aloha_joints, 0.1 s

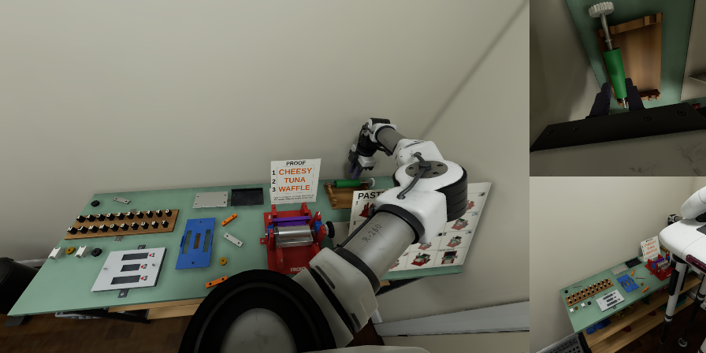R joints 64 104 -121 57 -61 73 75, 750 -431 105, 0 -1 -100, -100 0 0, 27. Torso joints 666. Base. Camera 250 -6 657, 68 -5 -73, -8 -100 0
[1.124, 1.811, -2.105, 0.996, -1.067, 1.277, 1.308, 0.24, 0.666, 0.000, 0.000, 0.000]

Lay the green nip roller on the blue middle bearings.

[1.124, 1.812, -2.107, 0.997, -1.064, 1.275, 1.312, 0.24, 0.666, 0.000, 0.000, 0.000]
